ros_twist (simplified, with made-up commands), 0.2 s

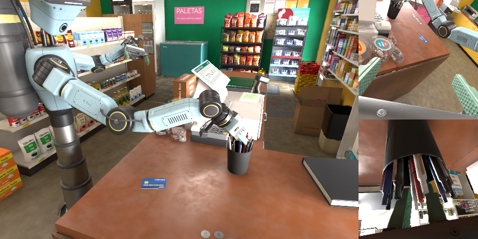R 604 -626 1050, 67 -6 -74, 8 100 -1, 21. L 432 99 1233, -9 -93 -35, -95 -3 30, 110. Camera 97 -1183 1450, 38 83 -41, 91 -42 0

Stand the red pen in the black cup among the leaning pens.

right_twist: {linear: {x: 0.000, y: 0.000, z: 0.000}, angular: {x: 0.00, y: 0.00, z: 0.00}}
right_gripper: {position: 0.026}
left_twist: {linear: {x: 0.000, y: 0.000, z: 0.000}, angular: {x: 0.00, y: 0.00, z: 0.00}}
left_gripper: {position: 0.110}
